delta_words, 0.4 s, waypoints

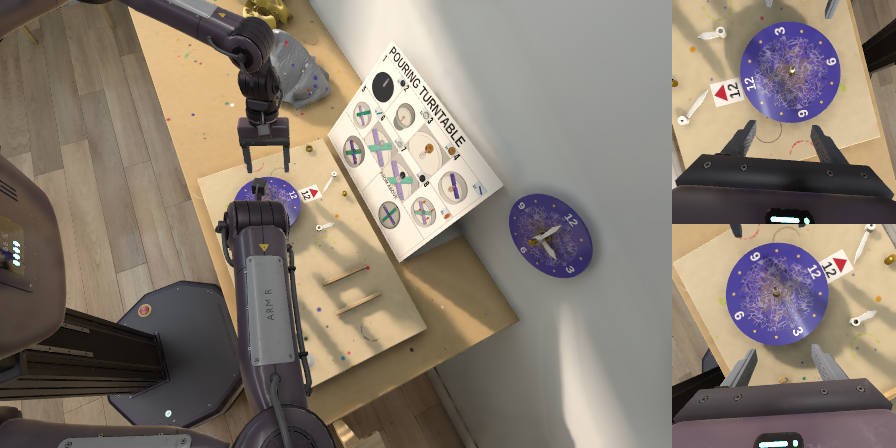R -111 700 295, -1 94 34, 100 0 2, 78. L -119 696 480, 1 94 -33, -100 -2 -9, 78. Base. Camera 767, 6 90 43, 100 -7 0

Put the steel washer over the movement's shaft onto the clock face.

R right 34 up 18 near 83 tipaway 1 cw 20 tipright 3 close 35 L right 17 up 13 away 17 tipaway 3 ccw 36 tipleft 12 close 40 B499499500
